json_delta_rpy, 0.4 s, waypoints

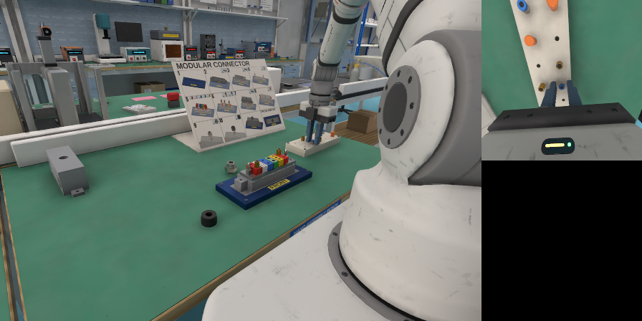R 494 -473 40, 0 0 -100, -100 0 0, 21. Base. Camera 26 275 346, 67 -61 -42, -66 -75 4

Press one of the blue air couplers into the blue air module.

{"arm": {"position": {"x": 0.2, "y": -0.1, "z": -0.4}, "rotation": {"roll": 0.0, "pitch": 0.0, "yaw": 0.5}, "grip": 0.00}, "base": {"forward": -0.1, "left": 0.0, "turn_left": 0.0}}
